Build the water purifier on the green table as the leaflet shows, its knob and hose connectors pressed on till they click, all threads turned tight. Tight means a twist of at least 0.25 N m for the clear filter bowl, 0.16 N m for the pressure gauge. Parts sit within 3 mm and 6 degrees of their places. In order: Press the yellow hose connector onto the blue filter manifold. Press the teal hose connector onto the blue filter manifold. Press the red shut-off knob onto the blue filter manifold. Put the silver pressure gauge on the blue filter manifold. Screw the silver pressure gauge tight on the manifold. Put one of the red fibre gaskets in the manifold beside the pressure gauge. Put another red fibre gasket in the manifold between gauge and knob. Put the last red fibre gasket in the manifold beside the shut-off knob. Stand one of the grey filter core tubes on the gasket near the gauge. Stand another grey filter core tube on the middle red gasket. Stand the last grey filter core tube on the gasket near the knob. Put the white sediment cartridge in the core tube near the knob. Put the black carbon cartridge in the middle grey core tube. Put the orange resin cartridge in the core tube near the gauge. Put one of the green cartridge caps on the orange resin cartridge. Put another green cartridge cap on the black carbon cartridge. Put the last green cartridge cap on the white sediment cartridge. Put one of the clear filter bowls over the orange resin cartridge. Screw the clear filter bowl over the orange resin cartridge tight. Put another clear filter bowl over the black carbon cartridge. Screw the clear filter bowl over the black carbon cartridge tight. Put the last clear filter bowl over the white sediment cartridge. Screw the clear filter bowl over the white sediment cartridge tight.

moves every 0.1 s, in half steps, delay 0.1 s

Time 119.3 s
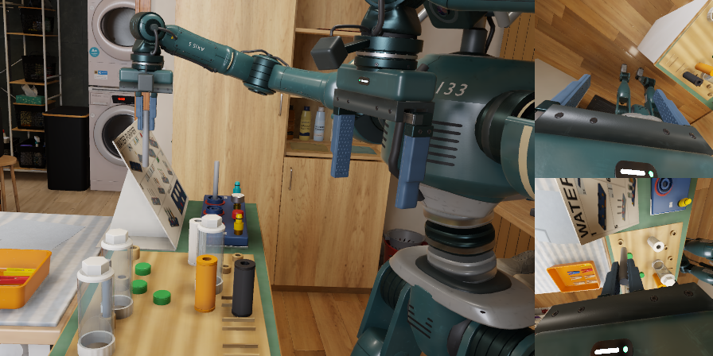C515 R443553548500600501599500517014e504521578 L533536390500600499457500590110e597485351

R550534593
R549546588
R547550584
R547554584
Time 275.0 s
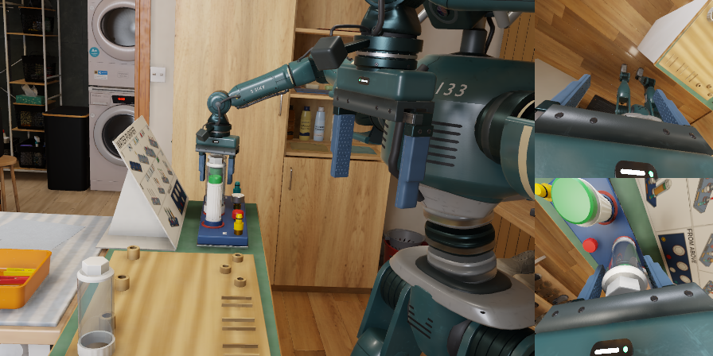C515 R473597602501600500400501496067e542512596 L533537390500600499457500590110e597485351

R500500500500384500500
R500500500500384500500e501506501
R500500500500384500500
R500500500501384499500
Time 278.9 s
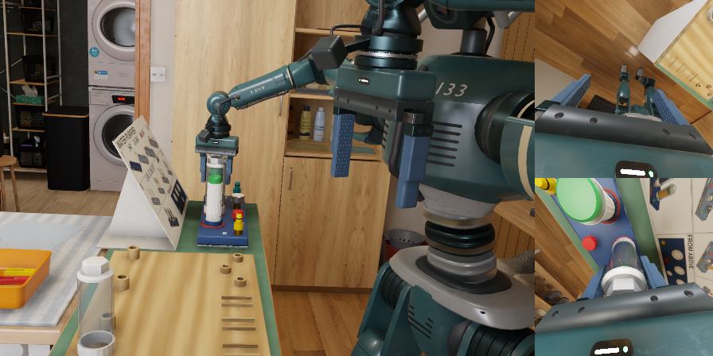C515 R473597601501600501402501521056e541512596 L533536390500600499457500590110e597485351

R501500501499560501500
R501500501499558501500
R501500501501540501500
R501500501501518501500
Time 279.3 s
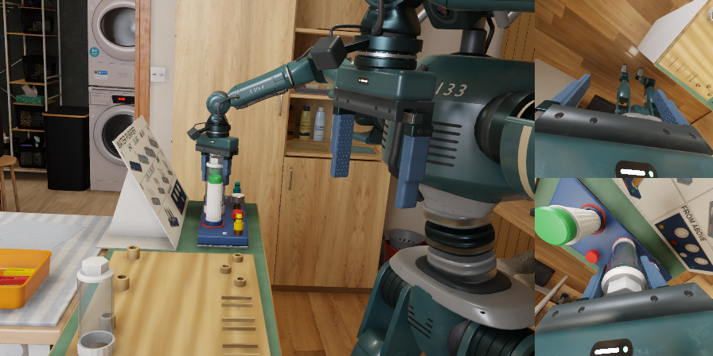C515 R473597601501600500415501553057e541511596 L533536390500600499457500590110e597485351

hold
hold
R501500501501502501511
hold
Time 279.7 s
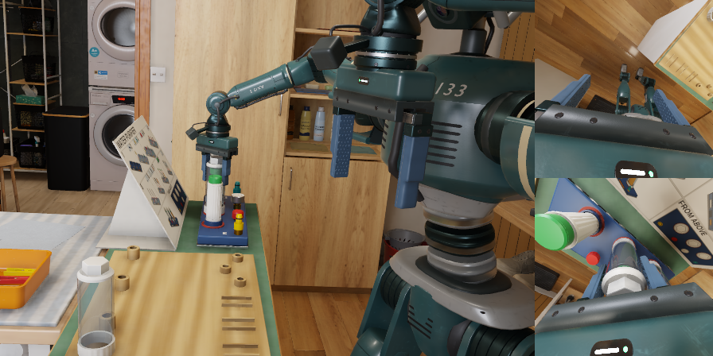C515 R473597602501600501416501555065e540511596 L533536390500600499457500590110e597485351

R501500501
hold
R499492501
R497476500499498499500e507504502
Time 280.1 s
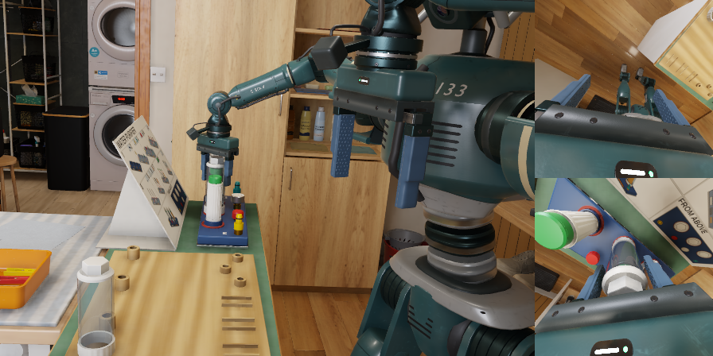C515 R473597602501600501417500555067e541511596 L533536390500600499457500590110e597485351

R499456499
R499436499
R498420486500494500500
R493410460500484500500
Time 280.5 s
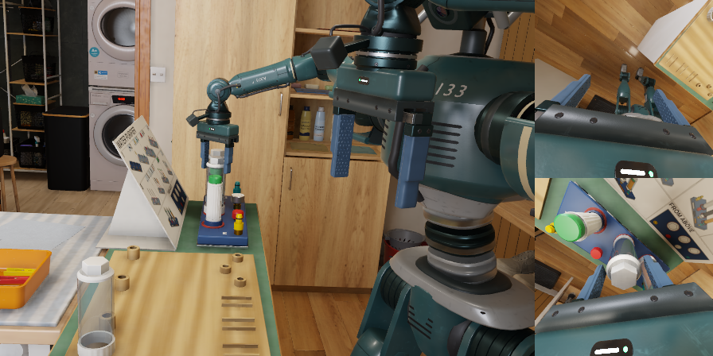C515 R473584601501600500415501553067e544509596 L533536390500600499457500590110e597485351

R486426426500470500500
R480462396500456500500e480510499
R477492380499446499500e463524498
R477500380499442499500e455524495
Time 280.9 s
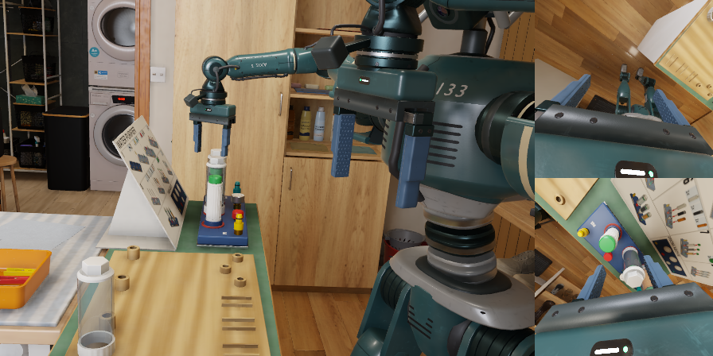C515 R469574581501600501403501526067e541510596 L533536390500600499457500590110e597485351

R479502386500442500500e449528492
R481502390500442500500
R479500394499444499500
R480500399499444499500
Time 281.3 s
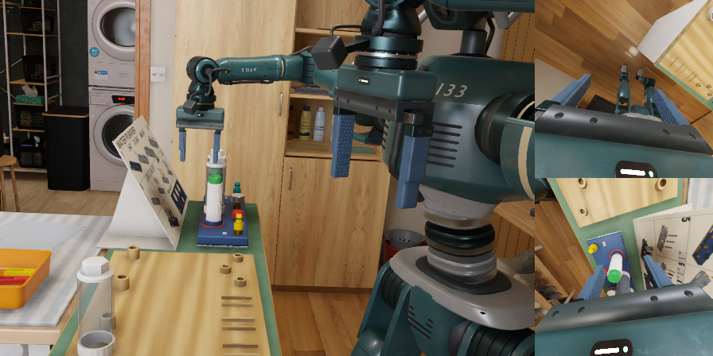C515 R465574557501600501401501483067e529517594 L533536390500600499457500590110e597485351

R482502400499444501500
R483500402499442501500
R482500403500442500500
R481500406500444500500
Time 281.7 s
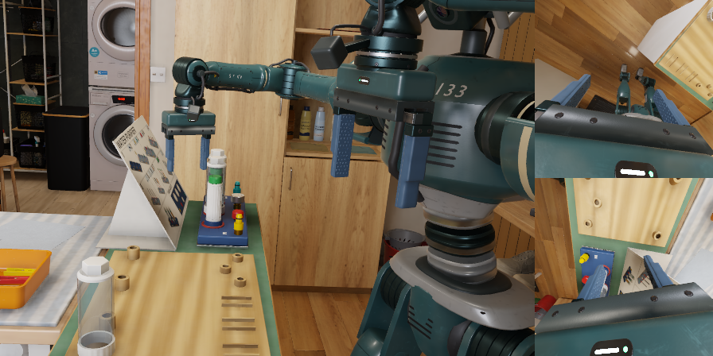C515 R461574536500600501417501444067e515526587 L533536390500600499457500590110e597485351

R481500406500444500503
R483500404499442499500e433530442
R481504406499444499500e438526438
R483506407500444500500
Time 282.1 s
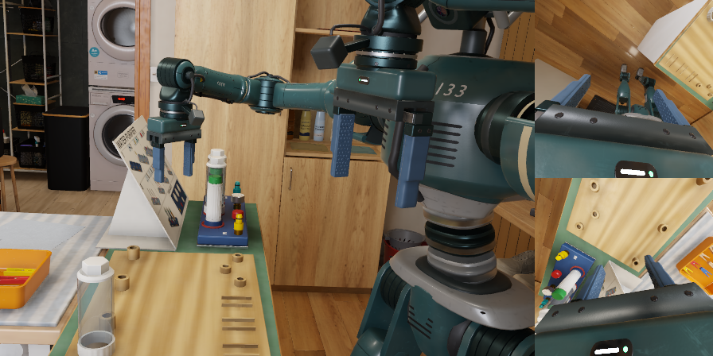C515 R457574516501600501448501415070e500534575 L533536390500600499457501590110e597485351

R484508406500444500500
R483508404499442501500
R482512403499444501500
R482512403499444501500
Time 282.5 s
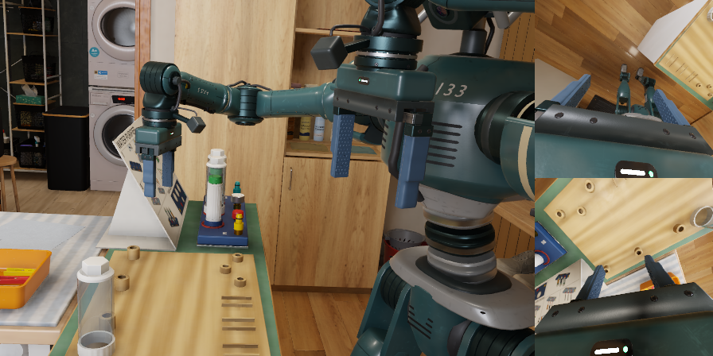C515 R453576496500600501487501401070e489539558 L533536390500600499457501590110e597485351

R482512400500442500500
R480512399500442500500
R479514394499444501500
R479514392499444501500
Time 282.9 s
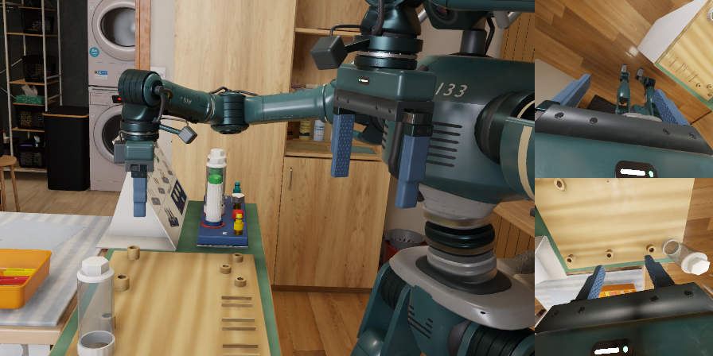C515 R448579474500600501530501404070e482540539 L533536390500600499457501590110e597485351

R481514390499444501500
R479512386499444501500
R481512393499450501500
R483512407500460500500
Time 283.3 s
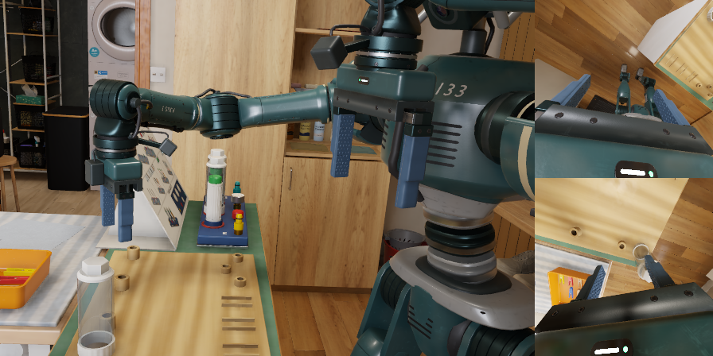C515 R444582450500600501565500424070e480538515 L533536390500600499457501590110e597485351

R486508431499472501500
R489506450499482501500
R494504473499490501500
R498502489
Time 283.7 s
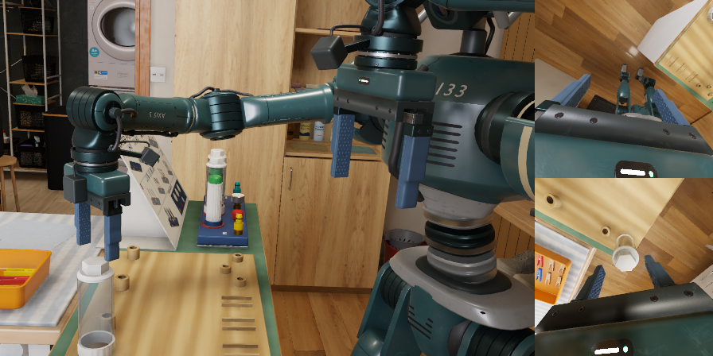C515 R442583439500600501576500435070e482536502 L533536390500600499457500590110e597485351

hold
R499500501500500500500
hold
hold
R500508500
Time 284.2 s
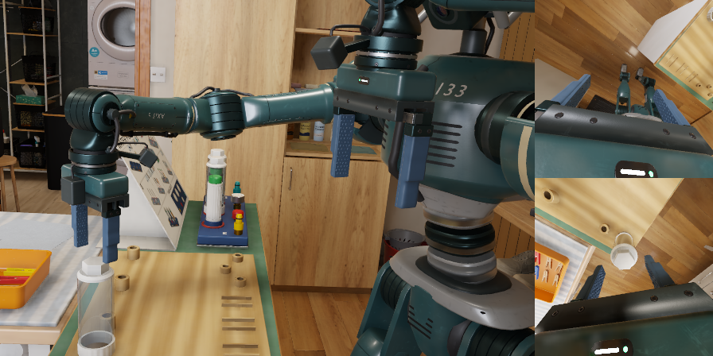C515 R442583439500600501576500435070e482536502 L533536390500600499457500590110e597485351

R500520500
R501534501
R500544500
R499554501
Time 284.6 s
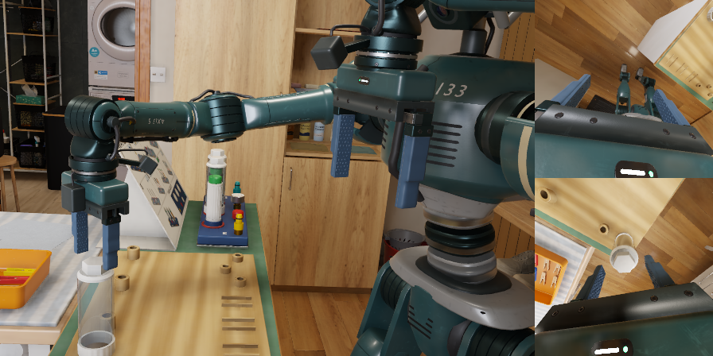C515 R442588439500600500576500435070e482539502 L533536390500600499457500590110e597485351

R500558500
R500556500
R500548500
R500534500
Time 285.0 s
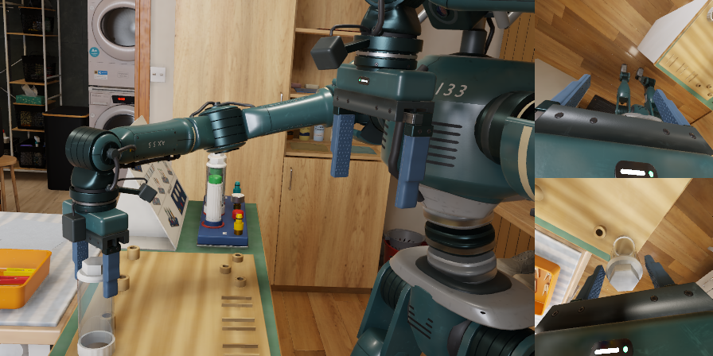C515 R442600439500600501576500435070e483544501 L533536390500600499457500590110e597485351

R500524500
R500512500
hold
hold
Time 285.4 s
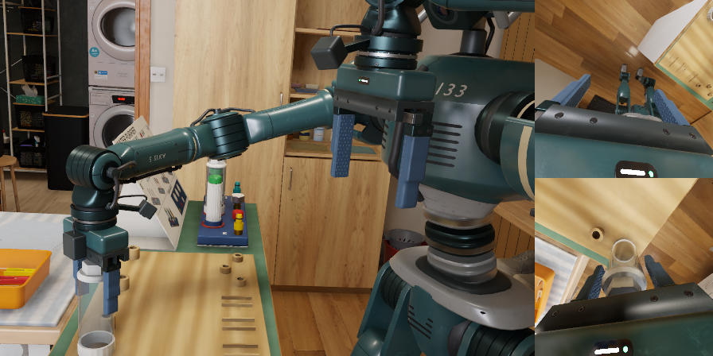C515 R442604439500600500576500435070e484545501 L533536390500600499457500590110e597485351

R500498500500500500480
hold
hold
R500500500
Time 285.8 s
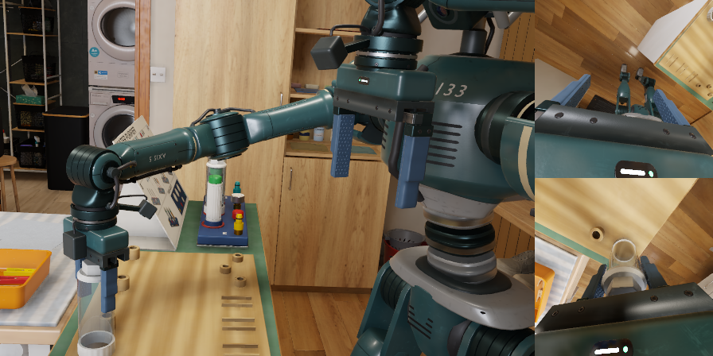C515 R442604439500600500576500435056e484545501 L533536390500600499457500590110e597485351

hold
R500500500500500500493
R500500500500500500504
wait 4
R500486500
R501470501
R501446504500498500500
R502434514500496500500
